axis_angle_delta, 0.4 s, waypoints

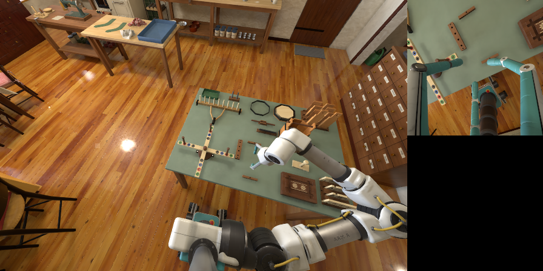R 422 -219 1133, 29 -1 -96, -85 -45 -26, 60, tips 0 -36 199, 31 18 200, -31 18 200. Base. Camera 55 5 1911, 51 11 -86, 20 -98 -1

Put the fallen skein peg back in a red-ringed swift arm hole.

position: -2.0 -10.2 1.4; rotation: -0.60 0.13 0.79 13.7; gripper: 5.9; thumb: 0.0 0.0 0.0; index: 0.0 0.0 0.0; middle: 0.0 0.0 0.0
base: 0.0 0.0 0.0
